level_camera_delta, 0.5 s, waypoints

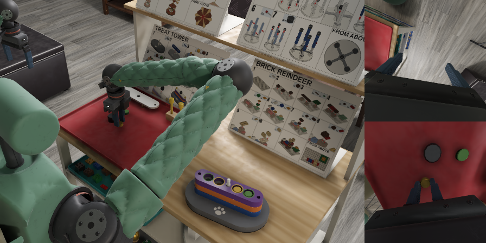R -240 944 1234, 0 100 0, 49 0 87, 25. L -640 763 1385, 0 100 0, -86 0 52, 110. Camera 989, 1 61 79, 100 -1 0

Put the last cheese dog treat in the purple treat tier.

R626455372500500500494 L500500499500500500500
